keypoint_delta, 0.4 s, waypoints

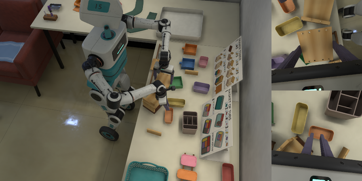R 117 1562 958, 25 97 0, -4 1 -100, 24. L 100 1521 1164, 0 100 1, -92 0 38, 111. Base. Camera 2470, -6 81 58, 100 7 0

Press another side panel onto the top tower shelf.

R500500501 L500499500511501495487501505 B531496380
